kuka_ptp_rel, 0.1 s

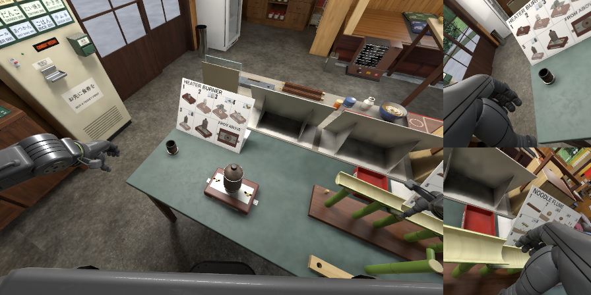R joints 88 111 -116 120 34 -61 93, 309 -554 253, 1 0 -100, 49 -87 0, 73, tips 13 -3 105, 17 82 106, 3 82 105, -11 83 102, -23 81 89. L joints 102 93 -122 126 48 -46 50, 423 367 291, 0 1 -100, -100 1 0, 44, tips 12 -11 104, 18 -68 105, 3 -68 106, -11 -68 103, -23 -70 91. Torso joints 908. Base. Camera 126 2 769, 61 2 -80, 3 -100 0

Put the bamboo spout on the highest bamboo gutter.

R: PTP_REL {A1 0.74, A2 0.56, A3 -0.53, A4 0.00, A5 0.15, A6 -2.19, A7 2.52}
R: GRIP(72.5)
L: GRIP(43.9)
